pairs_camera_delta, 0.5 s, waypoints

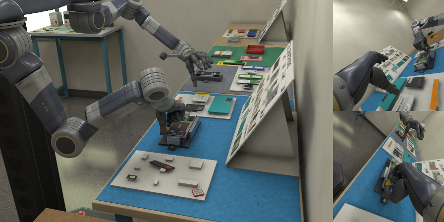R 4 60 1072, 8 88 47, 30 -47 83, 11, tips 17 28 107, 18 63 108, 7 45 64, -10 42 58, -21 40 53. L 123 -133 1308, 24 88 -42, -16 46 87, 96, tips 15 12 123, 21 -106 124, 4 -106 125, -13 -107 122, -28 -104 102. Base. Camera 528, -4 -91 -40

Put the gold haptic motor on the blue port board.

R: position x=+0 y=+5 z=+2 rotation rx=-0.8 ry=+0.8 rz=-1.8 grip=-11 thumb thumb_x=+0 thumb_y=+3 thumb_z=-2 index index_x=+0 index_y=-5 index_z=-2 middle middle_x=+0 middle_y=+0 middle_z=+0 ring ring_x=+0 ring_y=+0 ring_z=+0 little little_x=+0 little_y=+0 little_z=+0 | L: position x=+0 y=+0 z=+0 | base forward=+0 left=+0 turn_left=+0.0
